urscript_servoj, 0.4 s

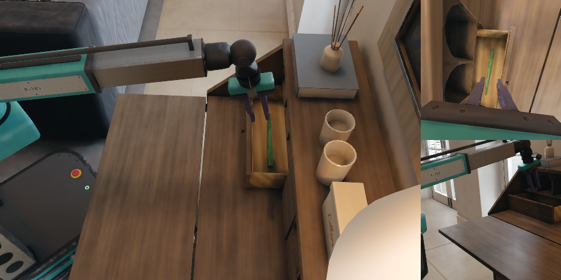R joints 40 97 275 -2 -81 95, 705 -579 179, 19 -19 -96, -68 68 -27, 34. Torso joints 503. Camera 78 -1053 1125, 38 44 -81, 75 -66 -1
servoj([0.6975, 1.6977, 0.275, -0.0384, -1.4169, 1.6589])
rq_move(186)
set_torso([0.503])

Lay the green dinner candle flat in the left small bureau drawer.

servoj([0.6924, 1.7501, 0.234, -0.0383, -1.4724, 1.6621])
rq_move(107)
